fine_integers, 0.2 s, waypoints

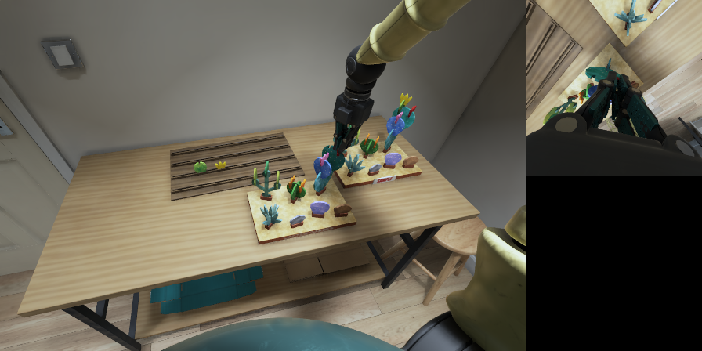R 610 -444 234, 0 0 -100, -91 -41 0, 4. Base. Camera 127 -28 701, 66 -23 -71, -33 -94 0
60967,-44390,23402,-26371,17008,-39,444,0,0,0

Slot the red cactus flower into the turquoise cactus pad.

60910,-44407,22860,-26370,17007,-38,0,8,7,-1
